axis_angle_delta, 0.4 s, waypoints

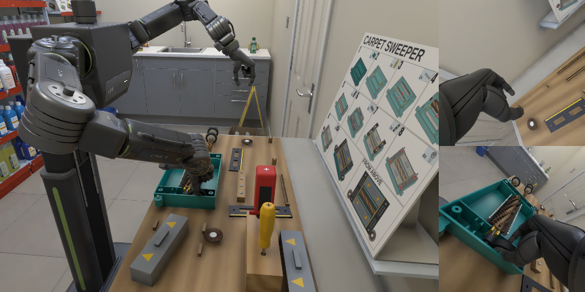R 410 -201 66, 1 2 -100, 0 100 2, 8, tips 13 25 103, 13 55 104, 6 36 59, -9 35 53, -18 32 48. L 530 137 300, 0 0 -100, -100 0 0, 17, tips 13 -19 104, 13 -59 105, 6 -37 62, -8 -33 55, -18 -33 50. Base. Camera 531 -886 548, -8 89 -44, 100 9 1

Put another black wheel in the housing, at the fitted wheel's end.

right position: -0.8 2.5 4.6; gripper: 0.6; thumb: 0.0 0.0 0.1; index: 0.0 -0.1 0.0; middle: -0.1 0.1 0.2; ring: 0.0 0.0 0.2; little: 0.0 0.1 0.1
left position: 0.0 -0.1 0.0; rotation: -0.98 0.20 0.05 0.1; gripper: 1.6; thumb: -0.1 -0.1 0.0; index: 0.0 0.0 0.0; middle: 0.0 0.0 0.0; ring: 0.0 0.0 0.0; little: 0.0 0.0 0.0
base: 0.0 0.0 0.0
